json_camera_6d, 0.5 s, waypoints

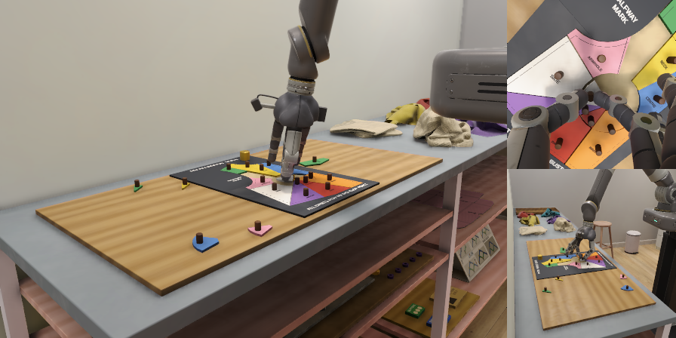R 76 -2 994, -15 94 31, 2 -31 95, 6, tips 0 -17 176, 30 94 176, 0 12 178, -30 95 176. Base. Camera 315, -3 -96 -26
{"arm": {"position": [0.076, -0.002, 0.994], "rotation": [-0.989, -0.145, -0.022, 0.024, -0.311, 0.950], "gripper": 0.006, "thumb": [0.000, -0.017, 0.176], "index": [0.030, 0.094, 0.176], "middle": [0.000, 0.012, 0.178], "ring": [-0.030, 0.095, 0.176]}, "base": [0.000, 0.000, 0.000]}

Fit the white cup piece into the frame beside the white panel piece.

{"arm": {"position": [0.076, 0.002, 0.995], "rotation": [-0.989, -0.143, -0.030, 0.017, -0.312, 0.950], "gripper": 0.000, "thumb": [0.000, -0.007, 0.172], "index": [0.030, 0.094, 0.176], "middle": [0.000, -0.002, 0.172], "ring": [-0.030, 0.095, 0.176]}, "base": [0.000, 0.000, 0.000]}
